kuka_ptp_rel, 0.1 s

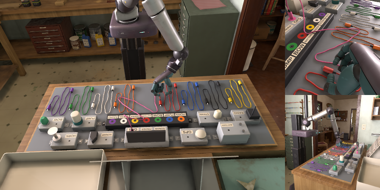R joints -21 64 24 98 93 -67 23, 523 181 954, 53 6 -85, 5 -100 -4, 12, tips 18 28 106, 17 66 107, 6 43 74, -10 40 66, -21 39 60. Torso joints 864. Base. Camera 1314 123 1708, -73 -4 -68, 0 100 -6

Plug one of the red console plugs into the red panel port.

GRIP(11.8)
